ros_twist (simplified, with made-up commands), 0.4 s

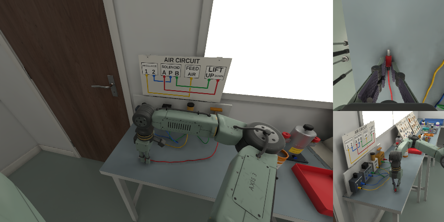R 488 301 19, -3 6 -100, 95 30 -1, 12. Base. Camera 233 44 517, 72 41 -55, 50 -87 0

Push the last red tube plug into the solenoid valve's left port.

twist: {linear: {x: 0.001, y: -0.002, z: 0.035}, angular: {x: 0.04, y: -0.02, z: -0.02}}
gripper: {position: 0.000}
cmd_vel: {linear: {x: 0.000, y: 0.000}, angular: {z: 0.000}}
